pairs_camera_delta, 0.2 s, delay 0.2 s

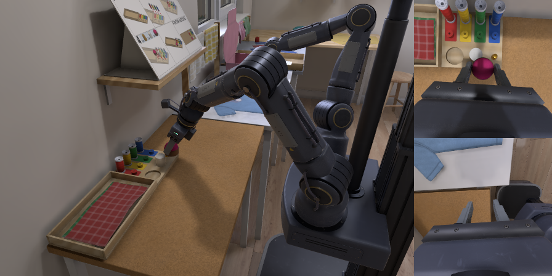R 246 -169 1321, -7 85 52, 95 21 -21, 46. L -126 30 1075, -45 67 59, 35 -48 81, 50. Base. Camera 1405, -1 -87 -50

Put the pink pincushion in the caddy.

R: position x=+0 y=+0 z=+0 | L: position x=-29 y=+24 z=-40 rotation rx=+0.0 ry=-1.8 rz=-1.2 grip=-5 | base forward=+0 left=+0 turn_left=+0.0
